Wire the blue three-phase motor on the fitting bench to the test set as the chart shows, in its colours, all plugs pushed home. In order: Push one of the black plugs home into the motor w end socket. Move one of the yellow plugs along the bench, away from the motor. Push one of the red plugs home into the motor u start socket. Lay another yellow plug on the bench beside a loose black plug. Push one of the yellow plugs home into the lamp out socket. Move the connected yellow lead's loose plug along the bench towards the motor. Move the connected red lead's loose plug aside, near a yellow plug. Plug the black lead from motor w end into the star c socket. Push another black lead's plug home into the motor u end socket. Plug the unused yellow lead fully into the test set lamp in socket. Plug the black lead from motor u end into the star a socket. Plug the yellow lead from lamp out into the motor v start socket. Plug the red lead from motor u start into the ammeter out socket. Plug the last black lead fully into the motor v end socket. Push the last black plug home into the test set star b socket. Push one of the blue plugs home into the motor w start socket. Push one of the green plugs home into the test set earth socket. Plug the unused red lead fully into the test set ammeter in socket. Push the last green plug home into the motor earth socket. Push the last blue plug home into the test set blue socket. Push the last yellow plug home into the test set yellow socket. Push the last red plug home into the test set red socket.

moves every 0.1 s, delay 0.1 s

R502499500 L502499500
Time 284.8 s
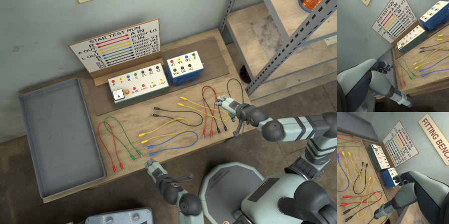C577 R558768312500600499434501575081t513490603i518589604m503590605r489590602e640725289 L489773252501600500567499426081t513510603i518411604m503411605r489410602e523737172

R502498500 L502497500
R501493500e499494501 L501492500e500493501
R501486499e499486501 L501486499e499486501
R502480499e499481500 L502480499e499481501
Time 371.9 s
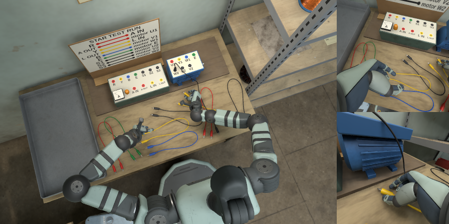C577 R527860359452579539562500578012t514522605i513557606m505537563r492534555e602800305 L475815302574565518566435463017t512481605i513440605m506463563r491466556e421736236

R502500497
R501501498i499501499
Ri499500499
hold
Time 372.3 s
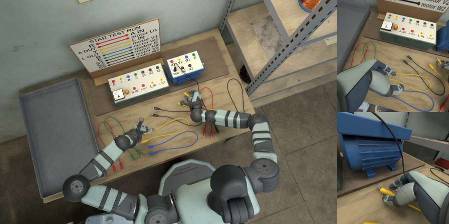C577 R528860359452579539562500578013t513522605i512558605m505537563r492534555e603799305 L475814302574565518566435463017t512481605i513440605m506463563r491466556e421736236

Ri500499500
Rt499502500
R501502499t500505500i501495500
R501503499
Rt499506500i500495500
Rt498506499i500495500
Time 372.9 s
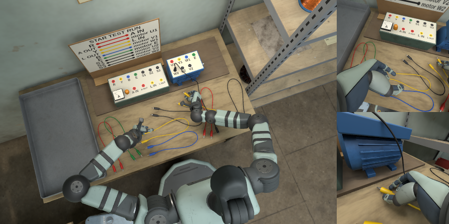C577 R528860358452579539562500578008t514525605i513554605m505537563r492534555e603800305 L475814302574565518566435463017t512481605i513440605m506463563r491466556e421736236

Rt498506499i500495500
Rt499506500i501494500
Rt499501499i500498499
Rt500508497i502491497m500500499r499500499
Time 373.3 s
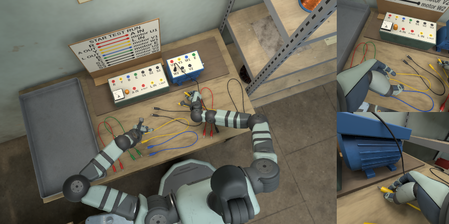C577 R528860359452578539563500578002t514529605i513551606m505537563r492534555e603799305 L475815302574565518566435463017t512481605i513440605m506463563r491466556e421736236

Rt500515494i502484493m500500497r500500497
Rt501520492i503481492
R501501499m500500497
Rm500500497r500500498
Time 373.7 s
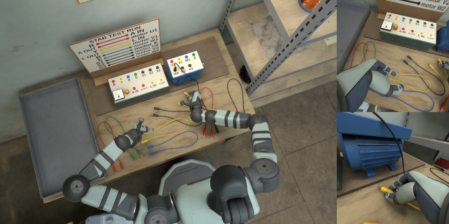C577 R528861359452579539562500578001t514530604i513549605m505537560r492534553e602799305 L475815302574565518566435463017t512481605i513440605m506463563r491466556e421736236

Rr500500498
Rm500500497r500500498
Rr500500498
hold
Rm500500498r500500498
Rt500514495i502486495
R500499499t500505499i501495499m500500499r500501500
R500498499499500499500t500499500i500501500m500500501r500500501
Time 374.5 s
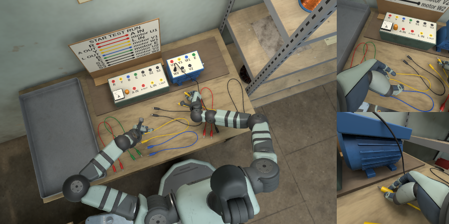C577 R528860359452579539562500578001t514530604i513549605m506537555r492534549e602799305 L475815302574565518566435463017t512481605i513440605m506463563r491466556e421736236

R500497500496500495500
R500497501493500491500t500499500i500501500
R501500501495500493500
R501503500t500498500i500503500
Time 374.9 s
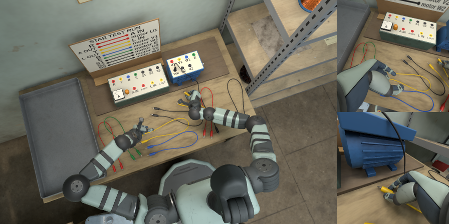C577 R528860359459585533562500578004t514528605i513552605m506537556r492534550e601802303 L475815302574565518566435463017t512481605i513440605m506463563r491466556e421736236

Rt500497499i499504499
R501502499t500496499
hold
Ri500503500
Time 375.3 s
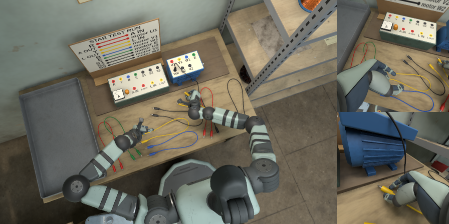C577 R528861359460586533562500578007t514526603i513553604m506537556r492534550e600803303 L475815302574565518566435463017t512481605i513440605m506463563r491466556e421736236

Rt498499501i499502501m500500507r500500506
Rt498502501i500500501
hold
Rt498503501i500498501
Rt498504500i500497500
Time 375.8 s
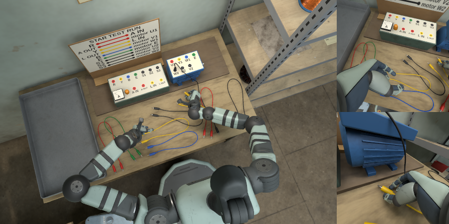C577 R528861359460585533562500578007t514526604i513554605m506537562r492534555e600803303 L475815302574565518566435463017t512481605i513440605m506463563r491466556e421736236

Rt498505500i500496500
Rt498506499i500495500
Rt498506499
Rt499506498i501496498
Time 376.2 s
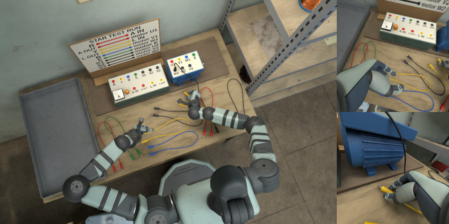C577 R528860359459585532562500578004t514528605i513551606m506537563r492534555e600803303 L475815302574565518566435463017t512481605i513440605m506463563r491466556e421736236

Rt500513495i502489495m500500497r500500498
Rt500520492i503483492
Rt500520492i503483493r500500497
Rm500500497
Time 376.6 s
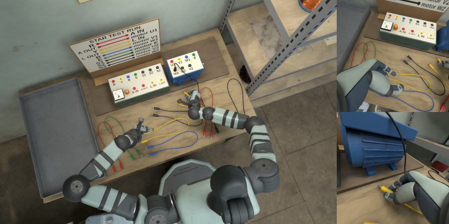C577 R528861359460585532562500578001t515530604i513549605m506537560r492534554e600803303 L475815302574565518566435463017t512481605i513440605m506463563r491466556e421736236

Ri503483493r500500498
Rm500500497r500500498
Rm500500497r500500498
hold
Rm500500498r500500498
Rm500500498r500500498
R502500500
R502492499
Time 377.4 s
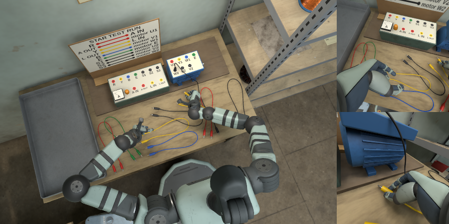C577 R528861359460585532562500578001t515530604i513549605m506537555r492534549e600803303 L475815302574565518566435463017t512481605i513440605m506463563r491466556e421736236

R503483499m500500498r499501499
R507474498t501513496i502488496
R511468496500502500500t501508498i501493498
R518468498500505500500r500501499
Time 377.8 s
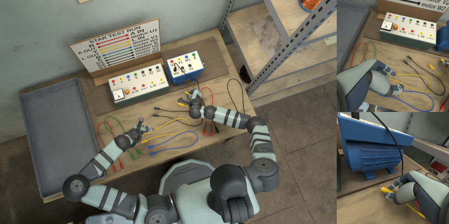C577 R529854359460586532562500578001t513530604i513549605m506537553r491535548e603803302 L475815302574565518566435463017t512481605i513440605m506463563r491466556e421736236

R524472500500508500500t501509497i501491497
R529477499500511500500t501509497i501492497r500501499
R530481496500514500500t502511496i502490496
R529485493500515500500t501509497i501492497
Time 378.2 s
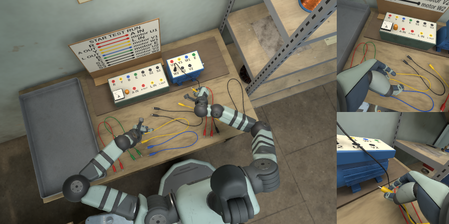C577 R539842358464586537571500570002t513529605i513550605m506537552r491536547e608807297 L475815302574565518566435463017t512481605i513440605m506463563r491466556e421736236

R527489491500516500500t501511497i501491497e508502495
R525494491500517500500t501509497i501493498e507498500
R521498492500516500500t501511496i501491497e503497502
R519502495501516500500t501508497i501492497
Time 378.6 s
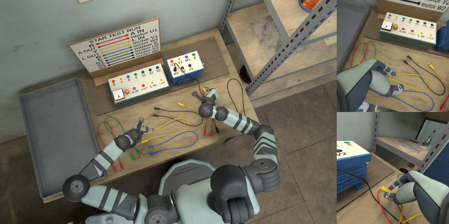C577 R551837355474586544586500551001t514530605i513550605m506537552r491536547e612808294 L475815302574565518566435463017t512481605i513440605m506463563r491466556e421736236

R520506497500516500500
R523511499500516500500
R525516499500516500500i501493498
R526521499500514500500
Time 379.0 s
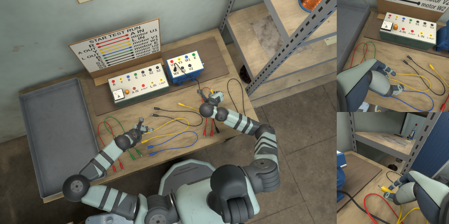C577 R560840354485586549596500529002t514529604i513550605m506537552r491536547e613808294 L475815302574565518566435463017t512481605i513440605m506463563r491466556e421736236

R524526499500511500500
R519530501500507500500
R514531503
R508526502
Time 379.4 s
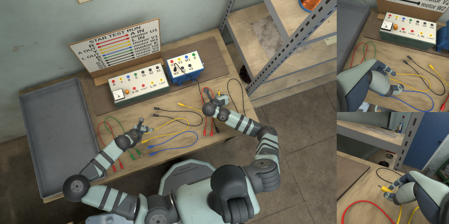C577 R571851354494586551599500512002t515530604i513550605m506537552r491536547e615809292 L475815302574565518566435463017t512481605i513440605m506463563r491466556e421736236

R504519501500500500500t500509497i501491497
R501511500t500508498i501492497
hold
hold
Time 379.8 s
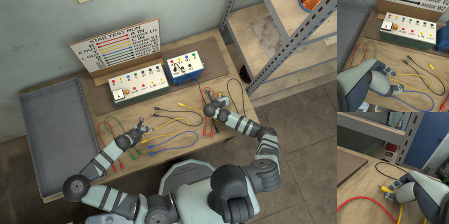C577 R573860355494586551599500512002t515530604i513550605m506537552r491536547e615809291 L475815302574565518566435463017t512481605i513440605m506463563r491466556e421736236

hold
hold
hold
hold
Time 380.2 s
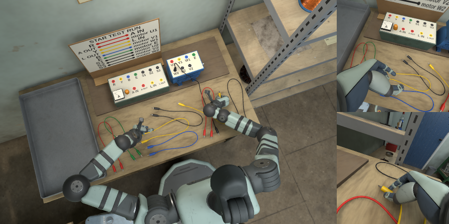C577 R573860355494586551599500512002t514529605i513550605m506537552r491536547e615809291 L475815302574565518566435463017t512481605i513440605m506463563r491466556e421736236

hold
Rt500506499i501495499
Rt500501500i500499500
Rt500499500i500501500
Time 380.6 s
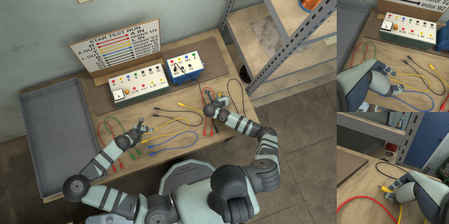C577 R573860355494586551599500512002t514529605i513550605m506537552r491536547e615809291 L475815302574565518566435463017t512481605i513440605m506463563r491466556e421736236

hold
Rt500499500i500501500
Rt500499500
Rt500496500i500504500
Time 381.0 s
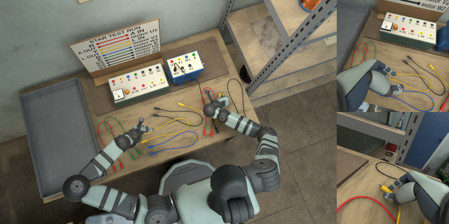C577 R573860355494586551599500512004t515527605i513552605m506537552r491536547e615809291 L475815302574565518566435463017t512481605i513440605m506463563r491466556e421736236

Rt499491499i500508500m500499503r500499503
Rt498493499m500498506r500499504
Ri499504500m499499507r500499504
Rt499499500i499500500r500499505
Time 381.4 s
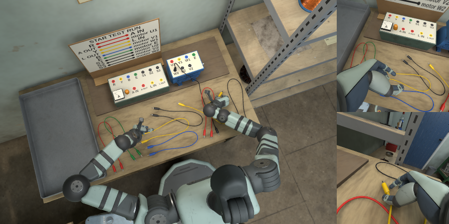C577 R573860355494586551599500512014t514521604i513558605m506536555r491535549e615809291 L475815302574565518566435463017t512481605i513440605m506463563r491466556e421736236

Ri500499500m500501504r500499504
R500498499t499499500i500501500m500500502r500499504
R500494496i500501500m500500502
R501489493m500500502
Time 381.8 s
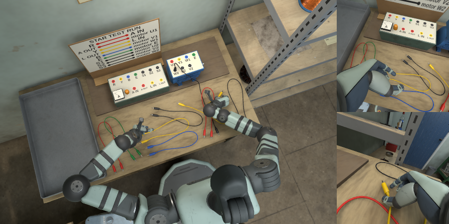C577 R573860355494586551599500512016t513520604i513559605m505536561r491534554e615809291 L475815302574565518566435463017t512481605i513440605m506463563r491466556e421736236

R503486488
R503486486m500501501
R502492491
hold
